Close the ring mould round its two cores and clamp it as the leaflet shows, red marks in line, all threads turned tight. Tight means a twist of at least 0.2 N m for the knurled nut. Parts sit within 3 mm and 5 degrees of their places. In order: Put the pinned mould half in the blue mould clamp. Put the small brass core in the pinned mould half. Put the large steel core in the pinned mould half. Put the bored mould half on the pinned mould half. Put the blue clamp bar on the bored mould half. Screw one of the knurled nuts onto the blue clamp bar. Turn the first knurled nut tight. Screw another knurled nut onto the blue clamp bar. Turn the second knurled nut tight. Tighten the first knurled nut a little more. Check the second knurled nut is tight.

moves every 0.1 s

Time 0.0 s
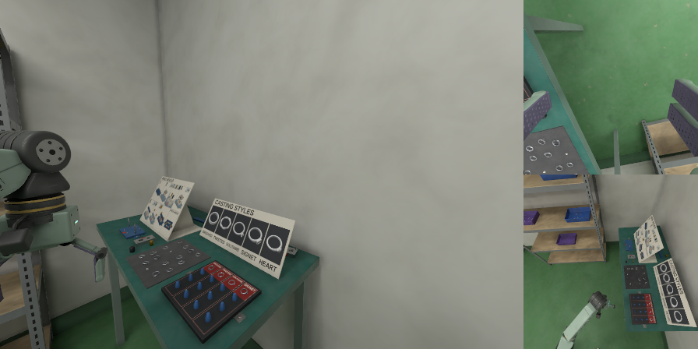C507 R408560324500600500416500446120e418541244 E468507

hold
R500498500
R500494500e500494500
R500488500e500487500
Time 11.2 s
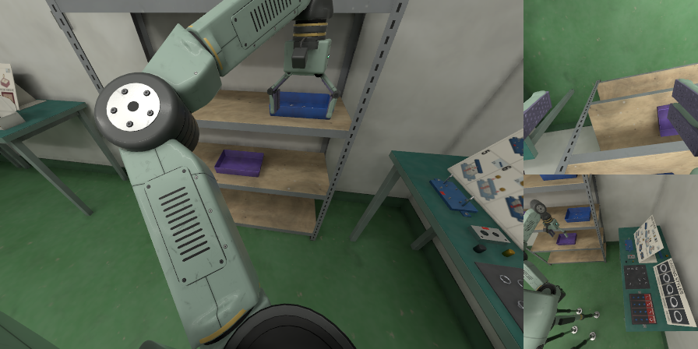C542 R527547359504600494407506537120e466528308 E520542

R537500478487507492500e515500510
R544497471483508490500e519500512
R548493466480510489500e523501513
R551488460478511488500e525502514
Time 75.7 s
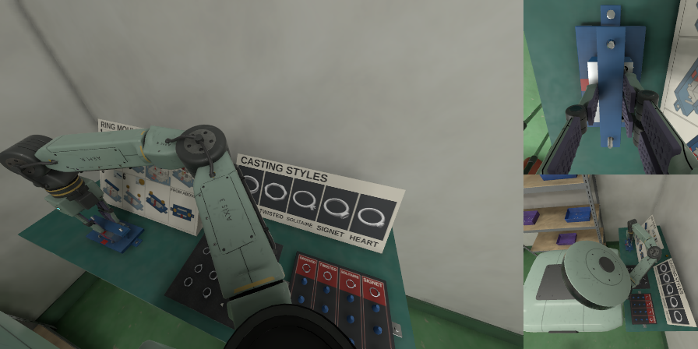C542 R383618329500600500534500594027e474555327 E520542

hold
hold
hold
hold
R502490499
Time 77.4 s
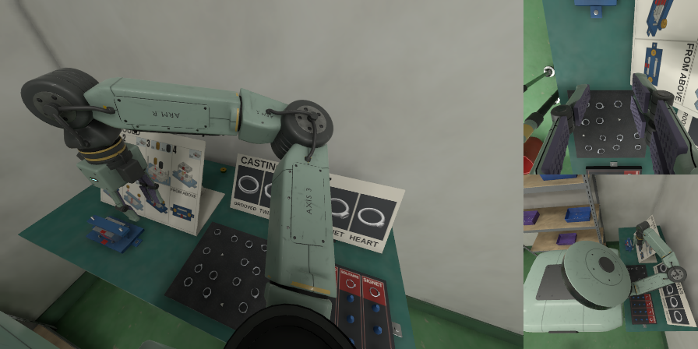C542 R434584319499600501534500594047e520544329 E520542

R551487514e548498488
R551490519e547500486
R549493522
R547495525
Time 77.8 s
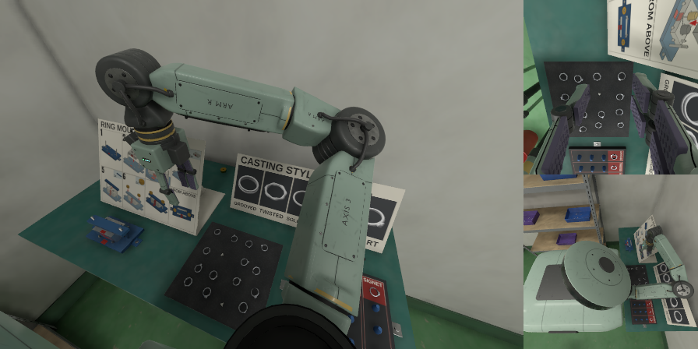C542 R455580328499600500534500594047e540545323 E520542

R547496526500501499500
R548497527e538499478
R548497527e535496476
R548496527e531501478
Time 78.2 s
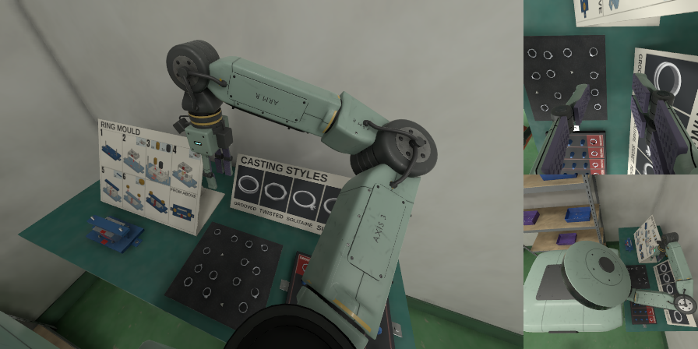C542 R476578339499600500535500594047e556546315 E520542

R546497526e526502480
R547497527e525495476
R548496527e522491475
R547496527e517497481
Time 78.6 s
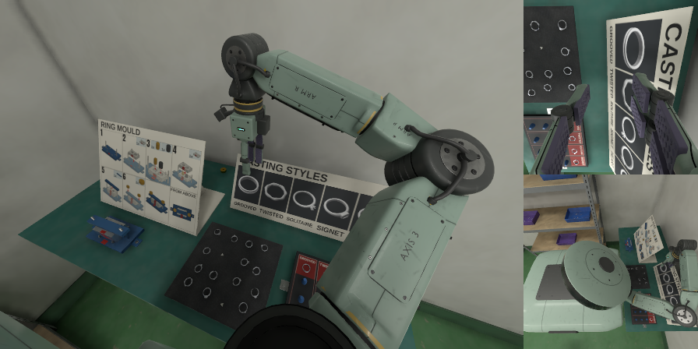C542 R496577351499600500535500594047e567545305 E520542

R546497527
R547498527e512499486
R546497526e509492484
R546497526e506496490
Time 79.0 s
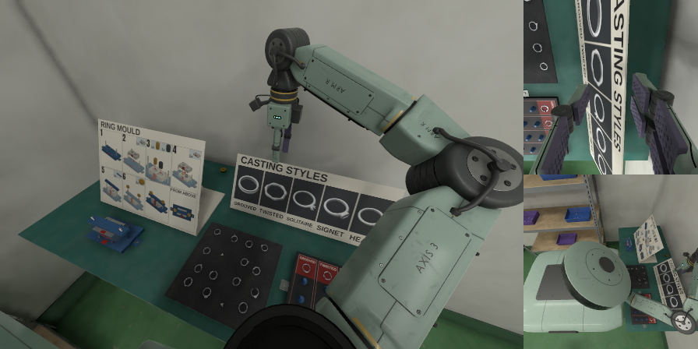C542 R517575362499600500535500594047e573545299 E520542

R547501526
R544512524
R538525522
R525539516
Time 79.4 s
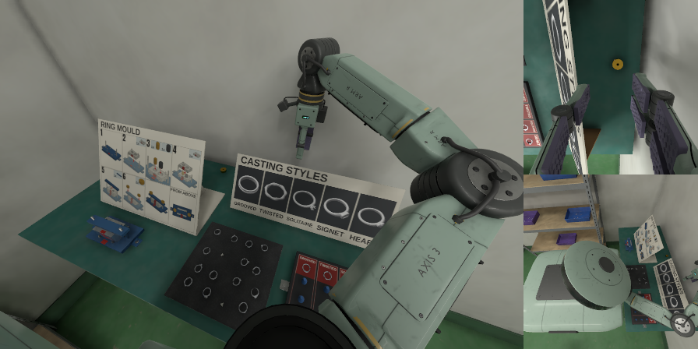C542 R535582372499600500535500594047e576549298 E520542

R514548509e509511494
R505553503e509510493
R501552500
R499551500
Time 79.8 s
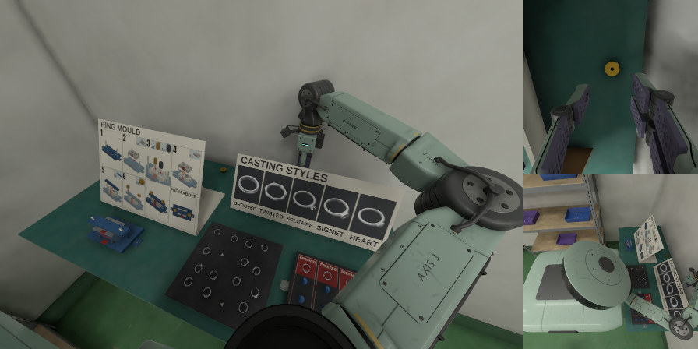C542 R537605374500600500535500594047e580556296 E520542

R499544500500501500500
R499533500
R499524500
R500513500
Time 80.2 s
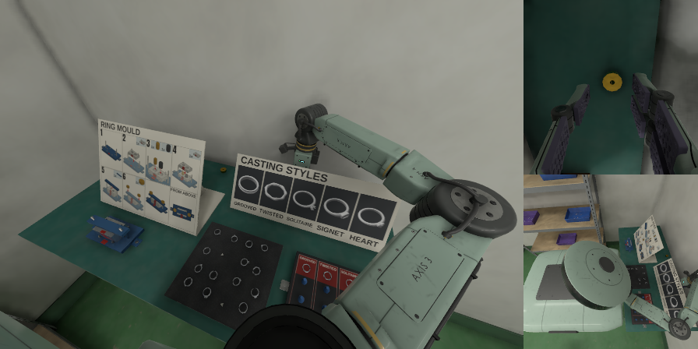C542 R537618374500600500536500593047e582563296 E520542

hold
hold
hold
R501506501
R501513501
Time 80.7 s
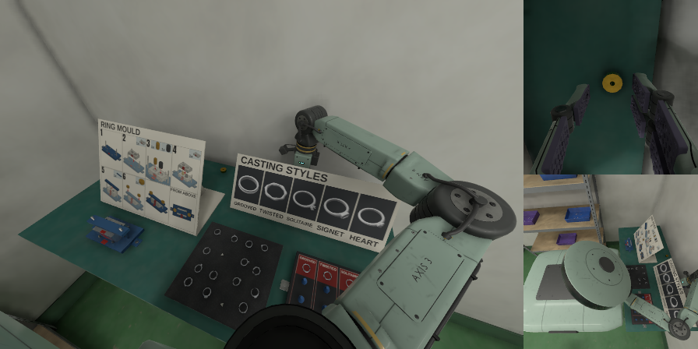C542 R537620374500600500536500593047e582564296 E520542

R501518501
R500519500
R500516500
R500511500
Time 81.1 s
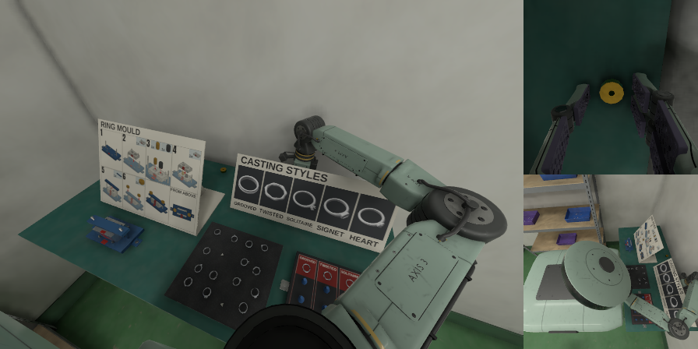C542 R537627374500600500536500593047e582568296 E520542

R500505500
hold
hold
R500500500500500500460
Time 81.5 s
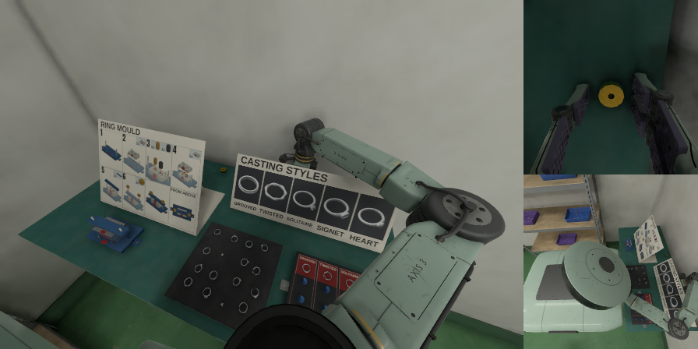C542 R537628374500600500536500593047e583568296 E520542

R500500500500500500460
R500500500500500500460
R500500500500500500460
hold
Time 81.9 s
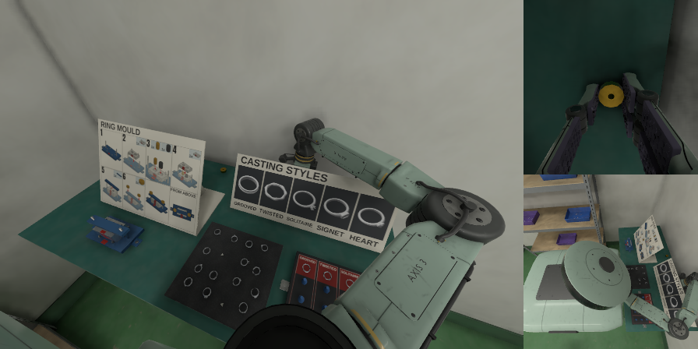C542 R537629374500600500536500593025e583568296 E520542

hold
hold
hold
hold
hold
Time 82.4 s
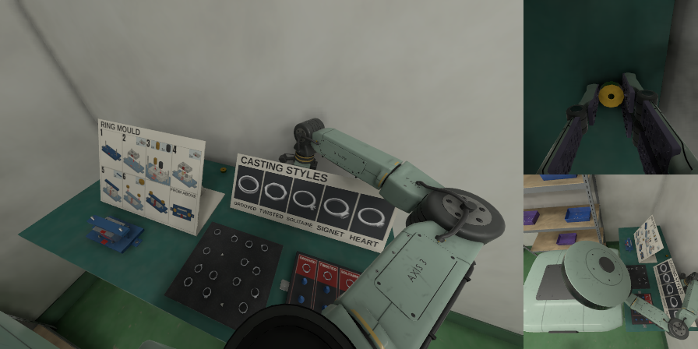C542 R537629374500600500536500593025e583568296 E520542

R500489500
R500476500
R500461500
R500452500
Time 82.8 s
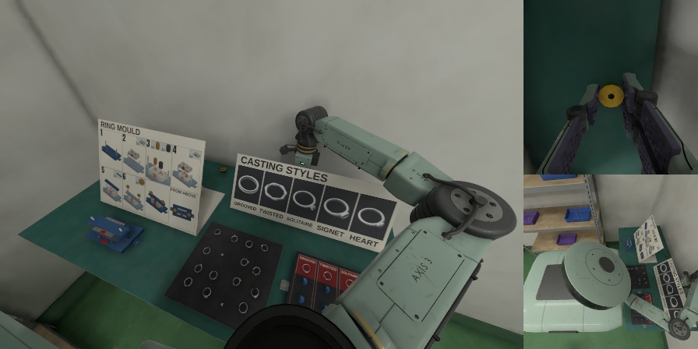C542 R537616374500600500536500593025e582564296 E520542

R500446500
R500446500
R498447499500498500500
R495448497500496500500
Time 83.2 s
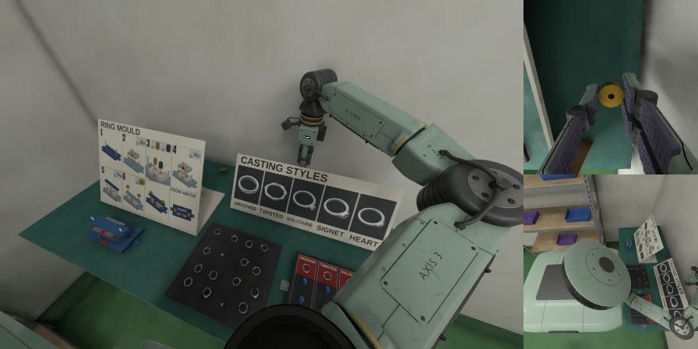C542 R536593374500600500534500594025e579553295 E520542

R489449492500492500500
R483452487500486500500
R475459481500479500500
R468467477499475500500
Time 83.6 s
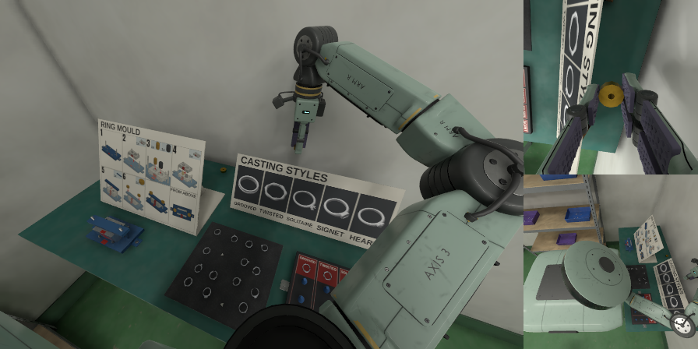C542 R528573367500600501510499600025e575543295 E520542

R463476473499470499500
R460483471499468500500
R457489470499466500500
R455494471499465500500
